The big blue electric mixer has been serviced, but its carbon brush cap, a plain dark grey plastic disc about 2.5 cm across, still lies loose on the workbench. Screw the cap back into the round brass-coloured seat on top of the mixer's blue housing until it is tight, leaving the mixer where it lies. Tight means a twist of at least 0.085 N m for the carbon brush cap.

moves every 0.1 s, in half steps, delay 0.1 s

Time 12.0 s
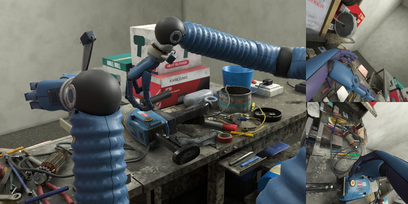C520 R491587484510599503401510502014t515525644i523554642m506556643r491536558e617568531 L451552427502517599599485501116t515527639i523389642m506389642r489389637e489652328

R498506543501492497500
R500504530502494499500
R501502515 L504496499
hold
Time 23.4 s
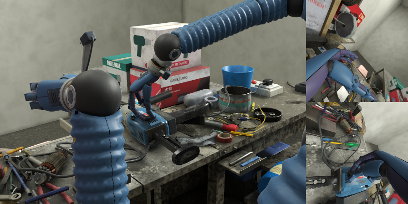C520 R492601495513599504403512521017t514524644i524555642m506556642r491535558e622515530 L451552426502517599599485501116t515527639i523389642m506389642r489389637e490652328

R503496501514600504500
R502494499516604503500
R501496497516606503500e410488455
R502496499516608503500e406492450
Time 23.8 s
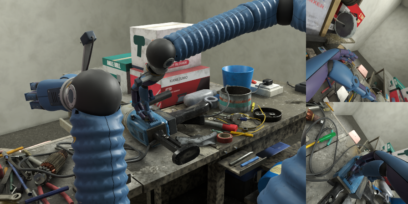C520 R492601495513599503442505581017t514524644i524555642m506556642r491535558e612520527 L451552427502517599599485501116t515527639i523389642m506389642r489389637e490652328

R504496499516608503500e407492445
R504496499516604503500e414500447 L504494501
R504498499511578501500e429502455
R504496499506546500500e455492467
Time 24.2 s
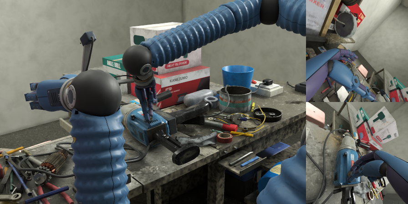C520 R492601495512599504513495599017t514524644i524555642m506556642r491535558e595518517 L451552427502517599599485501116t515527639i523389642m506389642r489389637e490652328

R504496499504528499500e469482472
R504496499504522499500e472482474
R502496499504520499500e474484475
R502496499503520501500e478486478
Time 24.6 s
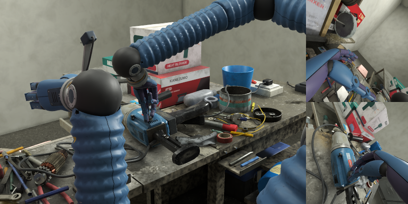C520 R492601495513599504534492594017t514524644i524555642m506556642r491535558e589514512 L451552427502517599599485501116t515527639i523389642m506389642r489389637e490652328

R504496499503514501500
R504496499500506500500e490496491
hold
hold
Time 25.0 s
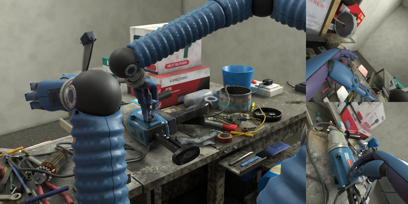C520 R492601495513599504542491590017t514524644i524555642m506556642r491535558e587511509 L451552427502517599599485501116t515527639i523389642m506389642r489389637e490652328

R502496499
Rt501506500i499495498m500497499
R504496499500502500500t500501500i500499500m500499500
Rt500499500i500501500m500501500
hold
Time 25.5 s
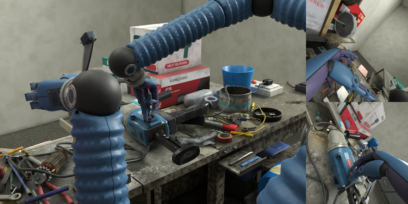C520 R492601495513599504542491590018t514523644i524556643m506557643r491535558e587511509 L451552427502517599599485501116t515527639i523389642m506389642r489389637e490652328

R502496499500488500500t500499500i500501499m500501499
R502496499496464499500t500499500i500501500m500501500
R504496499493440498500t500495500i500504500m500504500e532486519
R504496501489416498500t500495500i499507500m500507500r500498505
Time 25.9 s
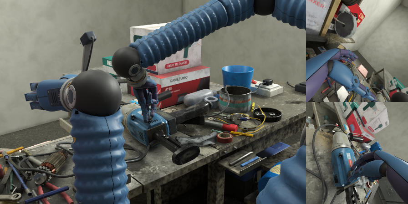C520 R492601495513599504526493596021t514522644i524558643m506558642r491535558e589510510 L451552427502517599599485501116t515527639i523389642m506389642r489389637e490652328

R502494499486400496500i499505500m500506500r500498506e564488539
R503494501486394496500t501499500m500502500r500498507
R504494501486392496500t501501500r500498506e580506548
R504496501484392497500r500498506
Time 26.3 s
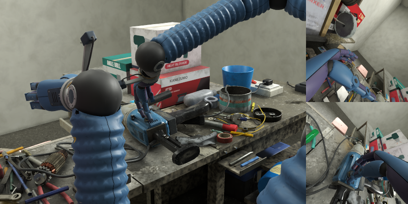C520 R492601495514599504455502589031t515518644i523564643m506564642r491533565e602507518 L451552427502517599599485501116t515527639i523389642m506389642r489389637e490652328

R502496499485396499500e578530547
R503498501485404499500e560524534
R503494501487412498500e545522525
R501494502487418498500 L501496497
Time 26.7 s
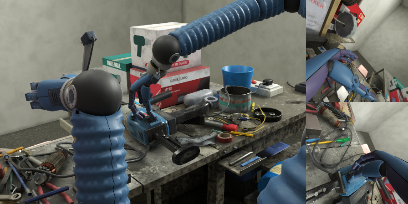C520 R492601495514599505407511535030t515519644i523564643m506564642r491531570e617510527 L451552427502517599599485501116t515527639i523389642m506389642r489389637e490652328

R501496502487422498500
R503500501487424498500
R503498501489424498500e504578518
R503498501489424498500
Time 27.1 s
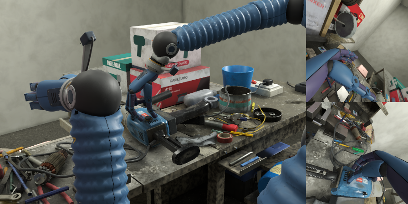C520 R492601495513599505403514478030t515519644i523564643m506564642r491531570e624521532 L451552427502517599599485501116t515527639i523389642m506389642r489389637e490652328

R502496499489422498500
R504500499488416496500e463584496
R502496499488408496500
R502496499486402496500e428560474
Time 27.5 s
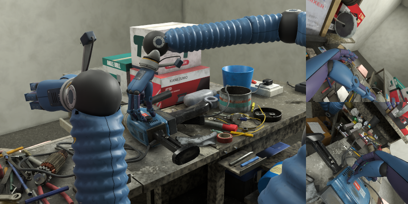C520 R492601495513599504433512427030t515519644i523564643m506564642r491531570e620537533 L451552427502517599599485501116t515527639i523389642m506389642r489389637e490652328

R502496499485396494500
R502496499487394494500e403524453
R502498499488394496500e402502449
R502494499490408495500
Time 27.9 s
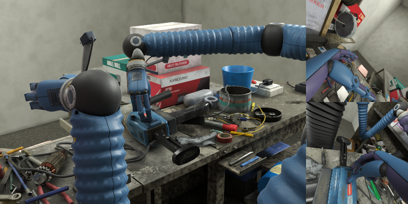C520 R492601495512599503502503400030t515519644i523564643m506564642r491531570e605547527 L451552427502517599599485501116t515527639i523389642m506389642r489389637e490652328

R504496499492428494500e428500457
R504496501497456497500 L504494501
hold
hold
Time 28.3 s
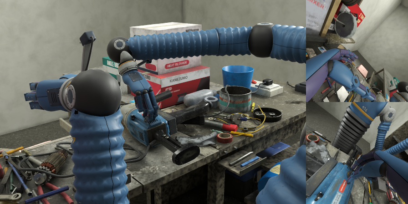C520 R492600495512599503545497411030t515519644i523564643m506564642r491531570e593546520 L451552427502517599599485501116t515527639i523389642m506389642r489389637e490652328

R502496499 L504496501
hold
hold
Rt500501500i500498500m501498500 L502496499
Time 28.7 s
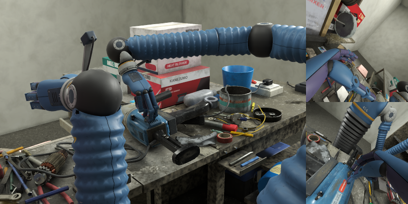C520 R492601495513599504545498411030t515519644i523564643m506564642r491531570e592546519 L451552427502517599599485501116t515527639i523389642m506389642r489389637e490652328

R504498499500502500500t500505500i500494500m501495500
R502498499500504500500m500495500
R502498499t500505500i500494500m500495500
R504498499501504502500t500499500i500494500m500495500
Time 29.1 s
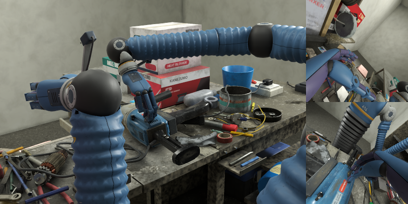C520 R492601495513599504544498410021t515522644i523558643m506559642r491531570e593546519 L451552427502517599599485501116t515527639i523389642m506389642r489389637e490652328

R504498499503508501500i500499500m500495500
R504496501504528501500t500501500i500498499m500499500
R503498501507552502500t500507500i500497498m500499498e532500521
R503498503510578503500t501511500i499495498m500498498r500501497
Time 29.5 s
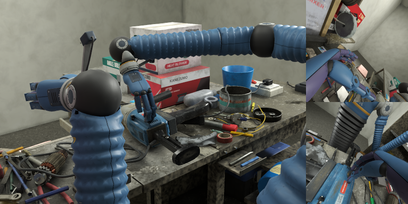C520 R492601495513599504530500405020t515521644i524556643m506556643r491531570e595546521 L451552427502517599599485501116t515527639i523389642m506389642r489389637e490652328

R504496501512598504500t501513500i499494498m500495497r500500496e576488542
R504496501513606506500r500500496
R504496499513606506500t502510500r500501496e582466535
R504496499513602506500r500501496e568448525
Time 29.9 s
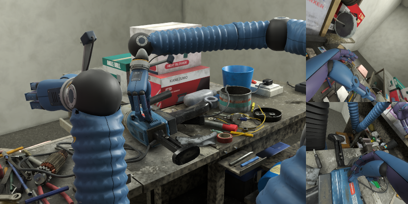C520 R492601495514599505462510408017t514524644i524556642m507556642r491532566e610542529 L451552427502517599599485501116t515527639i523389642m506389642r489389637e489652328

R502496499513596506500
R504498499511588507500t503510501r500501497e540424505
R504496499511580507500
R502496499510576505500m499496499r500501497
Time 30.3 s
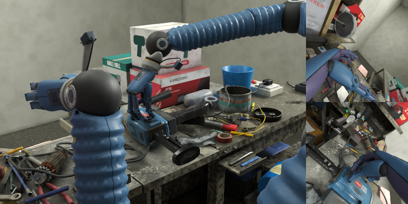C520 R492601495514599504413514453017t514524645i524556642m507556641r491533561e622528532 L451552427502517599599485501116t515527639i523389642m506389642r489389637e490652328

R501496497510574505500e492412475
R504496499510572505500t503511500r500501498
R504496499510572505500e483462482
R504498499510580505500r500502499e473502490
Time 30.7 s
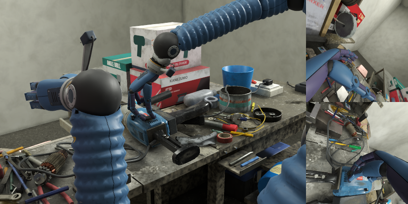C520 R492601495513599504401513506016t515524645i524556643m506555642r491534559e622509528 L451552427502517599599485501116t515527639i523389642m506389642r489389637e490652328

R502498499512586504500
R502496499514592504500e437476465
R501496497516600503500e420472453
R501498497516606503500e410480447
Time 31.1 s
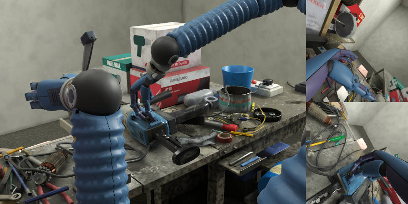C520 R492601495513599503424508565016t515524645i524556643m506555642r491536558e615506524 L451552427502517599599485501116t515527639i523389642m506389642r489389637e490652328

R502498499516606503500e406488443
R502498499516606503500
R502496499516608503500e410516447
R502498499516598503500
